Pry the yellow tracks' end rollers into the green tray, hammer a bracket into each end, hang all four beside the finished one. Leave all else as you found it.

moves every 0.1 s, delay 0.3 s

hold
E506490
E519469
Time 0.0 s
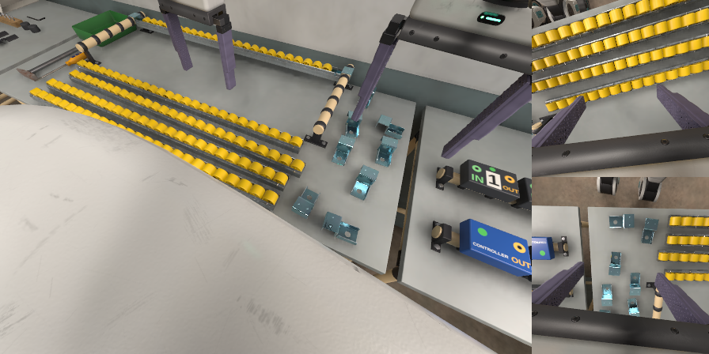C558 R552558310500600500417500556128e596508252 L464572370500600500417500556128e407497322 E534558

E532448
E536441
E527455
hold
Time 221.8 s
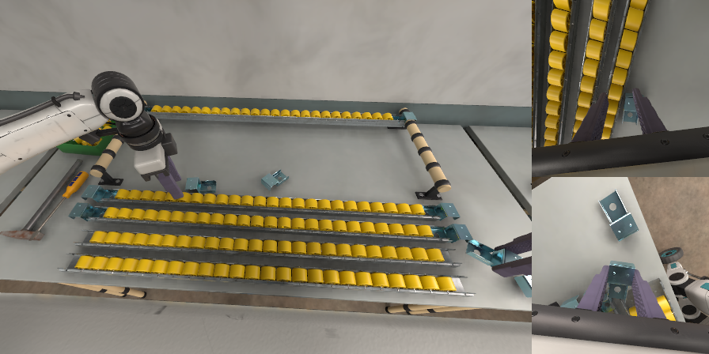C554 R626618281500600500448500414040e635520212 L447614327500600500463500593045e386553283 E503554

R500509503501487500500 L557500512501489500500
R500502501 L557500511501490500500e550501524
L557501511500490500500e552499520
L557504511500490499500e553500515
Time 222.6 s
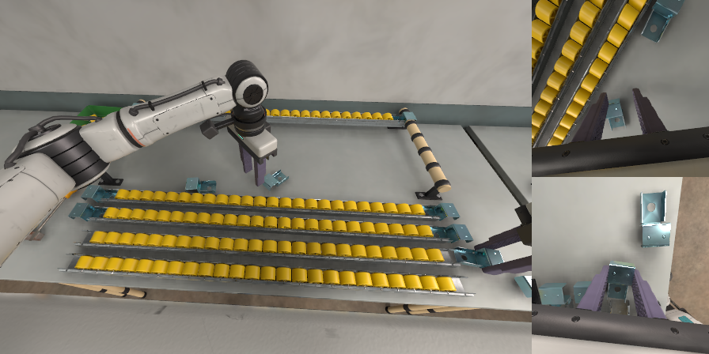C554 R627625283500600501479501402040e636523216 L497616337500600500436500577045e430557304 E503554

hold
hold
L500501500500500500506
hold
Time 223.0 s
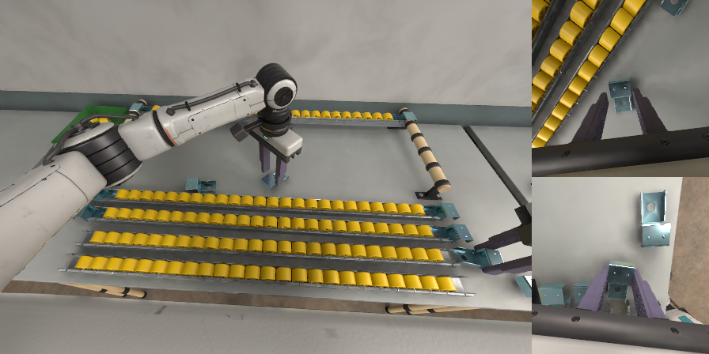C554 R627625283500600501479501402040e636524216 L503617338501600500433500574045e436557304 E503554

hold
hold
hold
hold
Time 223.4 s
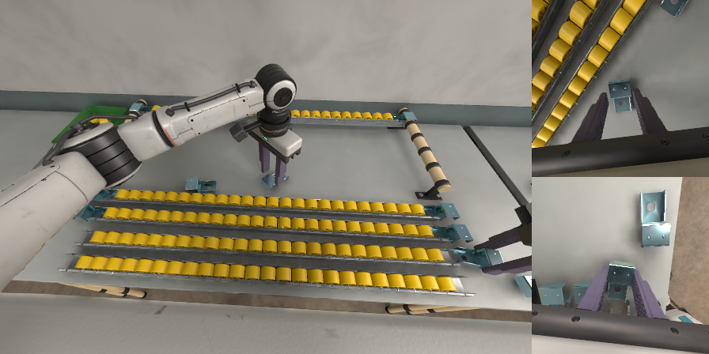C554 R626625283500600501479501402040e636523216 L503617338500600500433500574047e436558304 E503554

R498500500 L500503500
R494500500 L499513501
R492501500 L499521501
R495503500 L499522500
R499503498 L500517500
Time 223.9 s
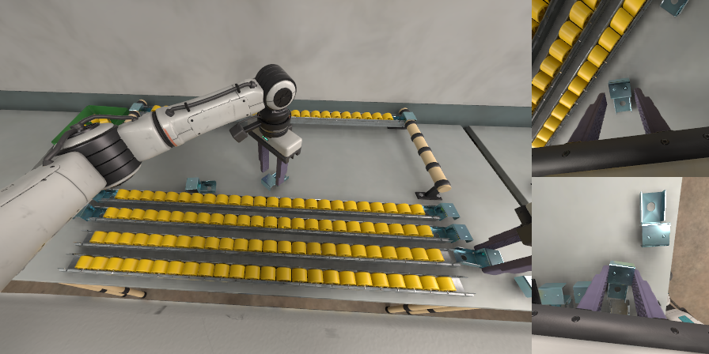C554 R626625283500600501479501402040e636524216 L503618338501600500433500574051e436559304 E503554

R500502493
R499500491500499500500 L500502500501501500500
R498500495500497500500
R497500500499495500500 L500500500500500500500
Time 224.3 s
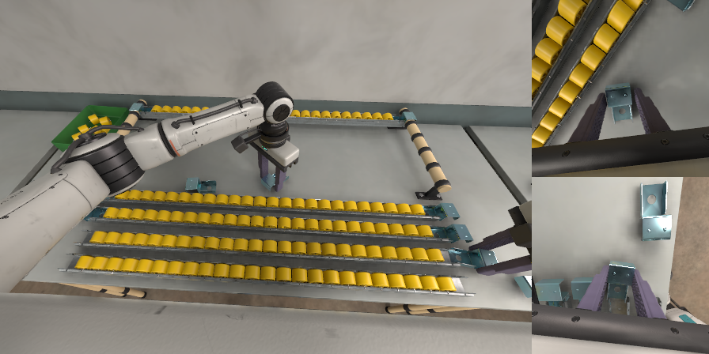C554 R624626282500600501479501402040e636523216 L503627338500600500433500574051e436562302 E503554

R496500505499492500500
R494499508499490500500
R491499508500492500500
R489499507501495500500
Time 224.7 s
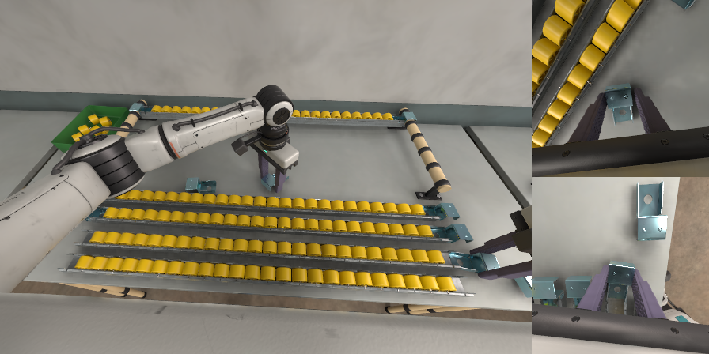C554 R623626281500600500484500401040e636523216 L503627338500600500433500574051e436562302 E503554

R487499504
R489499503500500500500
hold
R498500501
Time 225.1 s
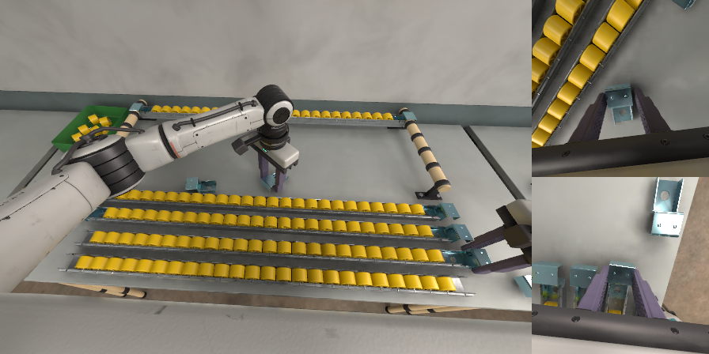C554 R619626284500600500495500400040e636526219 L503627338500600500433500574051e436562303 E503554

hold
hold
R500500500500500500510 L500500500500500500460
R500500500500500500505 L500500500500500500460
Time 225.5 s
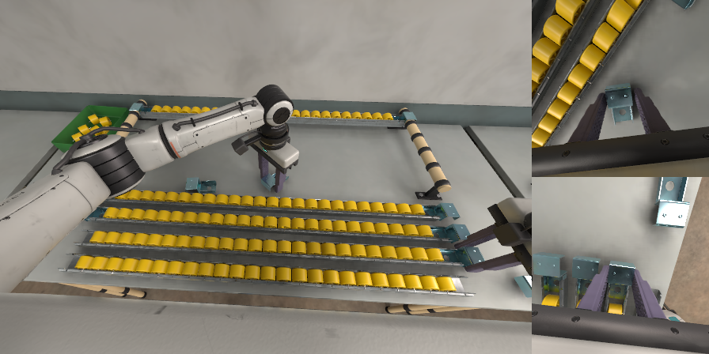C554 R617626284500600500495500400040e636526219 L503627338500600500433500574051e436562303 E503554

L500500500500500500460
L500500500500500500460
hold
hold
hold
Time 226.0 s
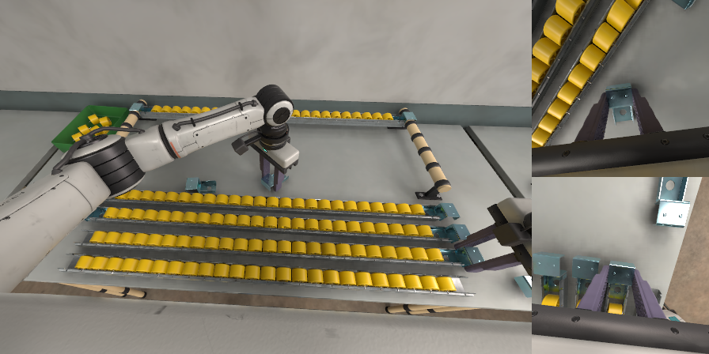C554 R617626284500600500495500400040e636526219 L503627338500600500433500574040e436562303 E503554

hold
R501494500 L499495500
R501479500 L499483500
R506471496e498492484 L491473498500501500500
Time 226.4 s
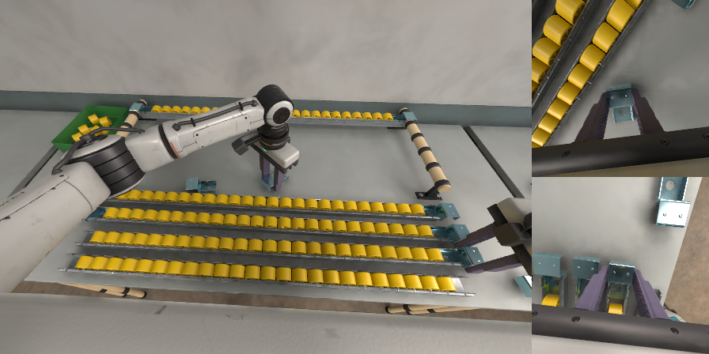C554 R617626284500600500495500400045e636526219 L503627338500600500433500574040e436562303 E503554

R521477487500499500500e495486480 L472474492500504500500
R535488480500498500500e494481476 L456481486500506500500e453495496
R542495476500498500500 L448486484500507500500e446495490
R544500476500498500500 L446490483499507500500e446495485
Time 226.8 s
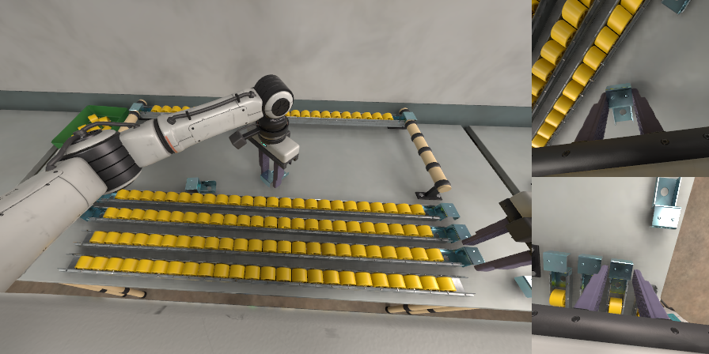C554 R619617283500600500495500400045e635522213 L500619337501600501434500575040e430559303 E503554

R544506476499497500500 L445496482499507501500
R536507480 L444498483499508501500
R520504489500499499500 L444499483499508500500
L444499483499507500500
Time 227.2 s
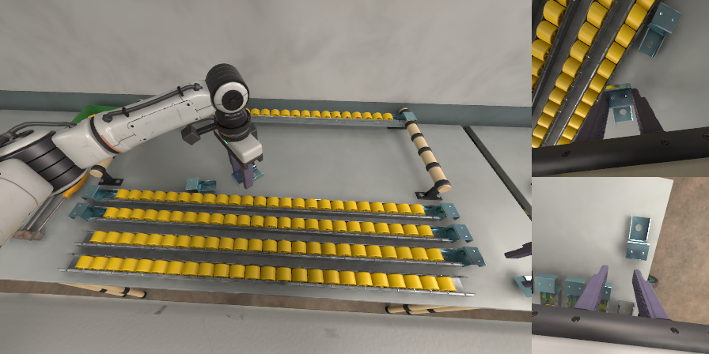C554 R637616273500600500498500400045e632516205 L478613331501600502442499582040e407557297 E503554

L444499482499507501500
L444499483500507501500
R500500500 L445499483500507500500
L445499483500508500500
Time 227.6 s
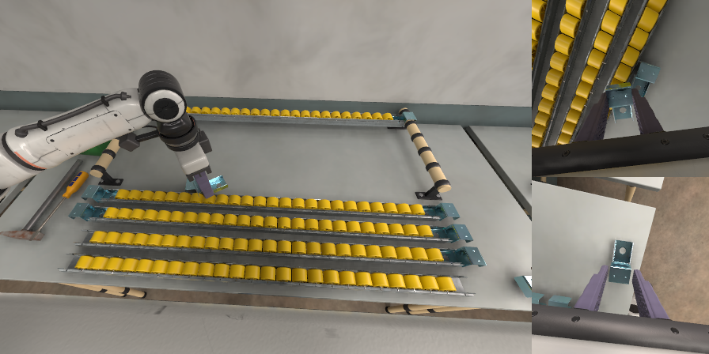C554 R645618269500600500500500400045e632515204 L453613323501600501452500588040e386554283 E503554

L445500483500508501500
L445501483500507501500
L445500483499507501500
L444500483499507501500
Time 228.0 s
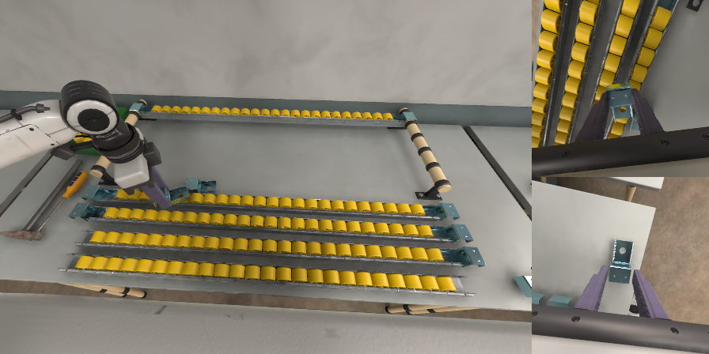C554 R645617269500600500500500400045e632515204 L429613316501600501462499593040e370547263 E503554

L444500483500507500500
L445501483500507500500
L445502483500507501500
L445503483500508501500
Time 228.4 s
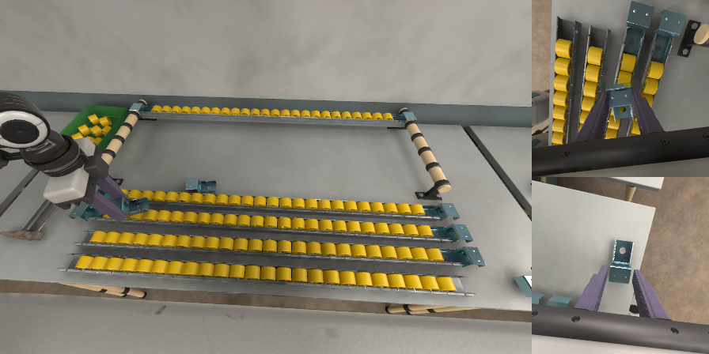C554 R645617269500600500500500400045e632515204 L405613308501600501472500596040e362535243 E503554

L445505484500508500500e500482471
L451510485500507500500
L466517490501505501500
L480523493500503501500
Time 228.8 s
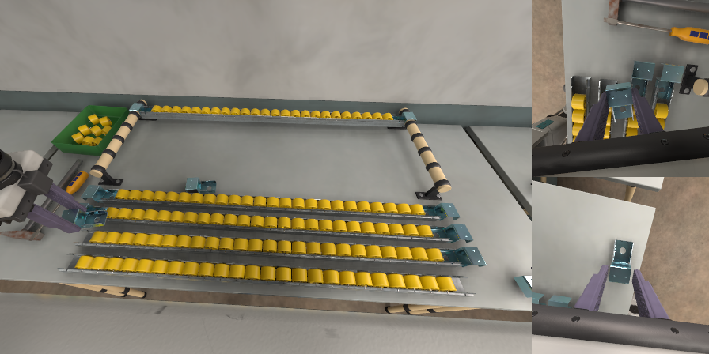C554 R645618269500600500500500400045e632515204 L381614300501600501483499599040e361525229 E503554

L492524497
L499521500
L501511501
L500503500
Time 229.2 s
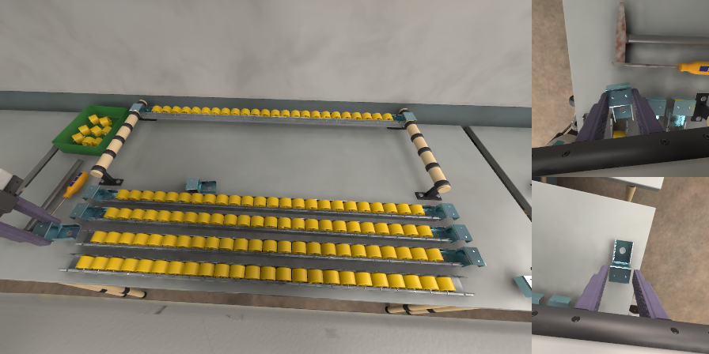C554 R645618269500600500500500400045e632515204 L368622296501600501489499599040e361524228 E503554

hold
hold
R500500500500500500506
hold
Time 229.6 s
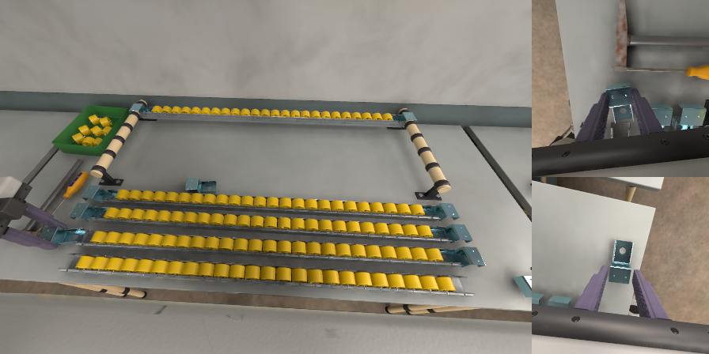C554 R645618269500600500500500400045e632515204 L368626297501600501490499599040e361525229 E503554

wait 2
R499503500 L502502499
R499512500 L506502499500499502500
R499519499 L509503498
R500520500 L507504498
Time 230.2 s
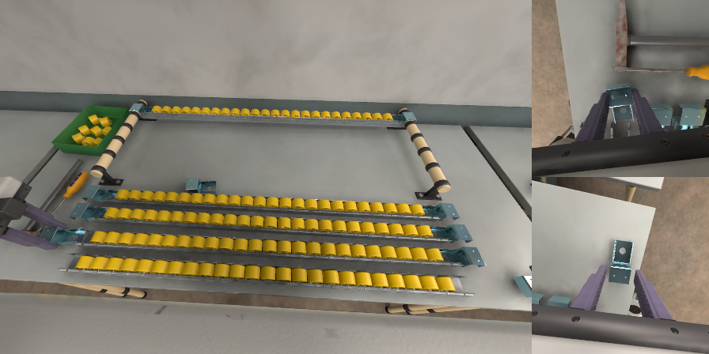C554 R645618269500600500500500400051e632515204 L368626297501600501490499599040e361525229 E503554

R500516500 L505506496
L503506492
R500502500 L503506489499501500500
L504506492498503500500
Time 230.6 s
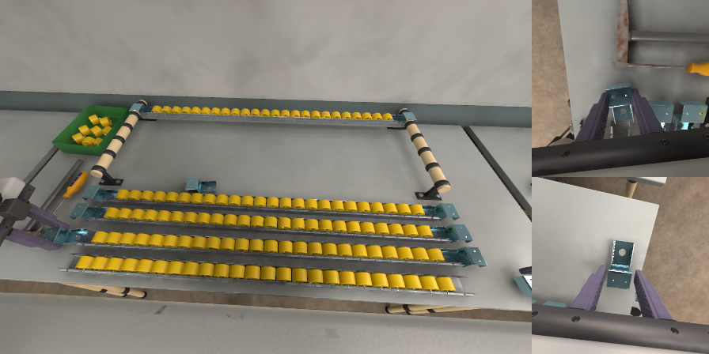C554 R644626269500600500500500400051e633517208 L370626296499600502489498599040e361525229 E503554

L505506497498505500500
L507505502499508500500
L510505504499510499500
L513504505500509499500
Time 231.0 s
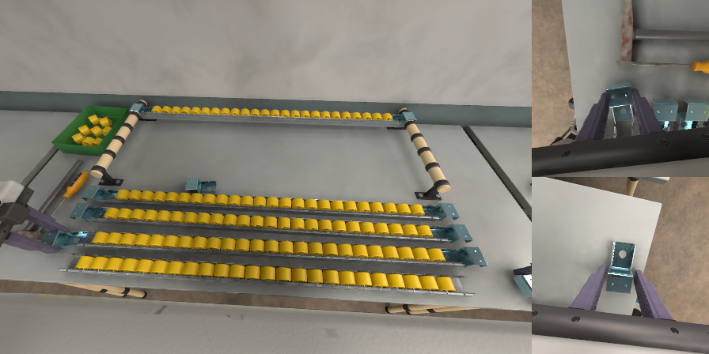C554 R644627269500600500500500400051e633517208 L370626294499600501491499600040e361524228 E503554

L515504505500506499500
L517504503
L516504501
hold
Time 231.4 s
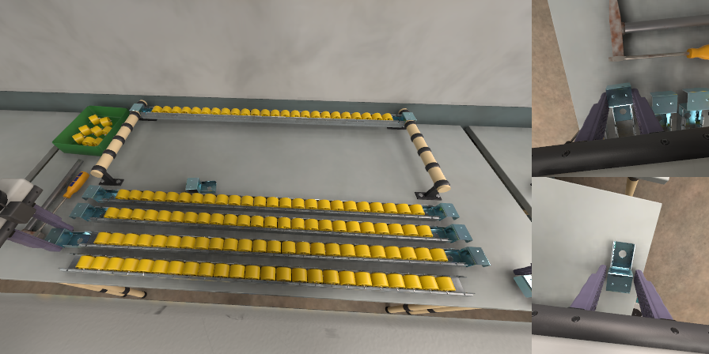C554 R644627269500600500500500400051e633517208 L373626296499600500503500600040e361526230 E503554

hold
hold
R500500500500500500460
R500500500500500500460
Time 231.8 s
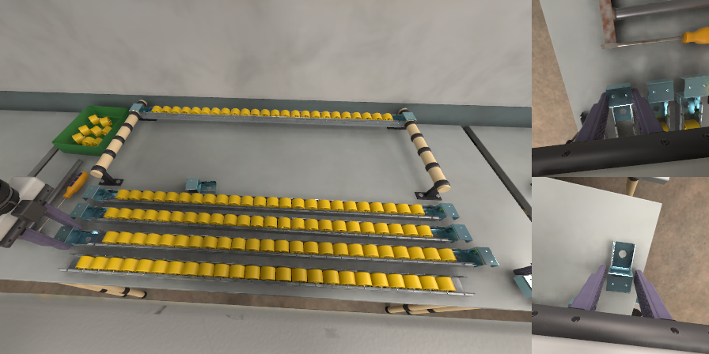C554 R644627269500600500500500400051e633517208 L377626297499600501505500600040e361526231 E503554

R500500500500500500460
R499500500500500500490
R499495500500500500490 L502504499
R500483500500502500490 L497503500500500500500
R499476500500507500500 L493502500500496501500
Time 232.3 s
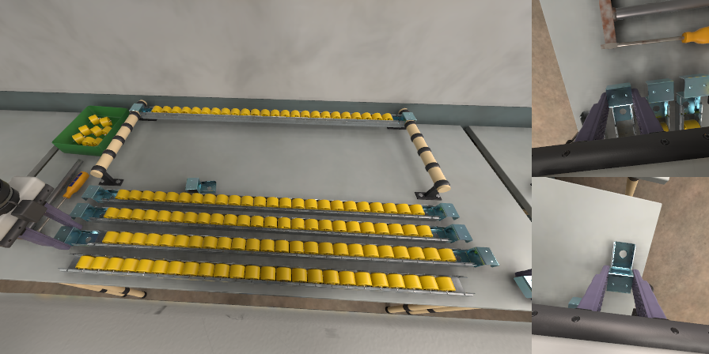C554 R644627269500600500500500400040e633517208 L377626297499600500505500600040e361526231 E503554

R496482500500515500500 L493502499500488500500
R495492500500523500500e498500495 L497501498500485499500
R495497500500527500500 L500501498500491500500
R495498500500528500500
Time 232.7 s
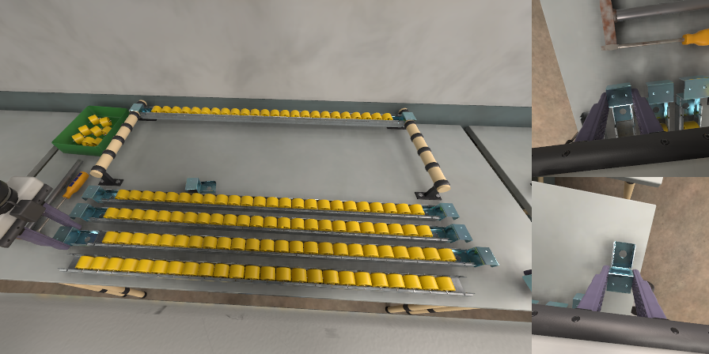C554 R644620269500600500492500400040e632514205 L375626297499600500500500600040e361526230 E503554

R494499500500529500500
R493499500500529500500
R494499500500528500500
R494499501500528500500
